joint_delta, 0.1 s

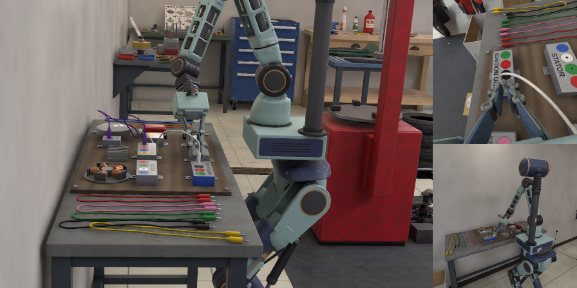R joints 4 17 24 140 70 39 -144, 287 289 72, -11 69 -71, 98 17 2, 11. Torso joints 306. Base. Camera 440 2002 548, -12 -96 -25, -99 11 5

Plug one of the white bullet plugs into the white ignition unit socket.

R495515501500506481493489 B500500500
